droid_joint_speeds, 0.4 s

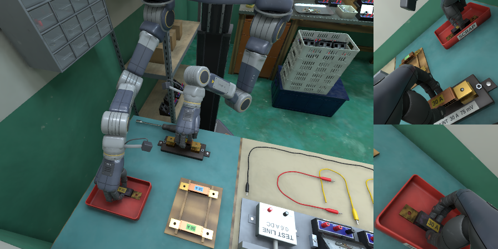R joints 17 53 -42 61 20 -68 21, 679 -165 22, 0 0 -100, 100 0 0, 18, tips 15 30 124, 24 63 125, 7 63 125, -10 43 56, -22 42 51. L joints -25 25 -18 105 -18 -98 35, 459 -12 63, 4 -1 -100, -100 0 -4, 18, tips 15 -30 124, 24 -63 125, 7 -63 125, -10 -43 56, -22 -42 51. Torso joints 522. Base. Camera 847 106 633, -62 -17 -77, -25 97 0

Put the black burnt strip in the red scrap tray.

[0.00, 0.00, 0.00, 0.00, 0.00, 0.00, 0.00, 0.96, 0.000, 0.000, 0.000, 0.000, 0.000, 0.000, 0.000, 0.000, 0.000, 0.000, 0.000, 0.000, 0.000, 0.000, 0.000, 0.01, -0.01, 0.00, -0.02, 0.00, 0.03, 0.00, 0.97, 0.000, 0.000, 0.000, 0.000, 0.000, 0.000, 0.000, 0.000, 0.000, 0.000, 0.000, 0.000, 0.000, 0.000, 0.000, 0.000, 0.000, 0.000, 0.000]
